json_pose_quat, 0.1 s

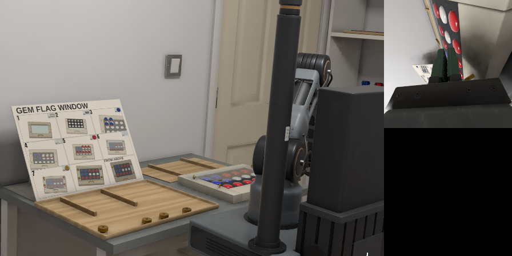R 363 -344 61, 92 2 -38, -38 -1 -92, 4. Base. Camera -876 1197 561, 72 -67 -18, -67 -74 7
{"arm": {"position": [0.363, -0.344, 0.061], "rotation": [0.398, -0.594, 0.583, -0.387], "gripper": 0.004}, "base": [0.000, 0.000, 0.000]}

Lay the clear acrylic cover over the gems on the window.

{"arm": {"position": [0.363, -0.344, 0.057], "rotation": [0.369, -0.612, 0.603, -0.355], "gripper": 0.000}}
